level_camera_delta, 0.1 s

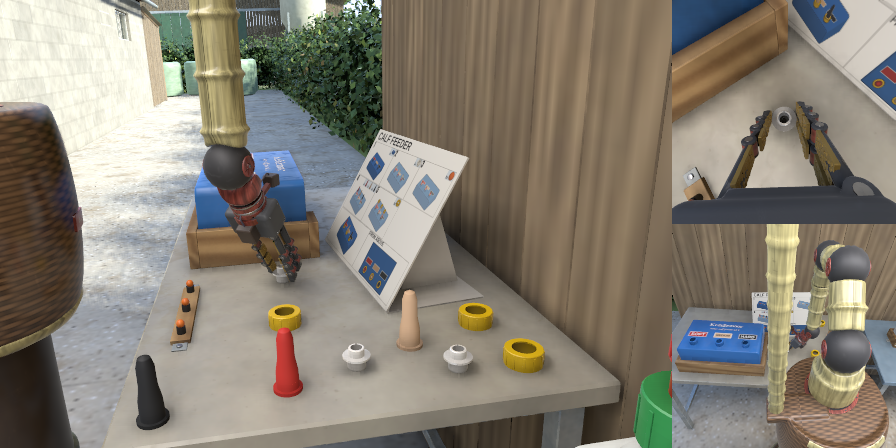R -126 401 1028, 21 84 49, 92 0 -40, 39. Camera 1197, -1 29 96, 100 4 0

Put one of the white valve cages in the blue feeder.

R500471502500500500494
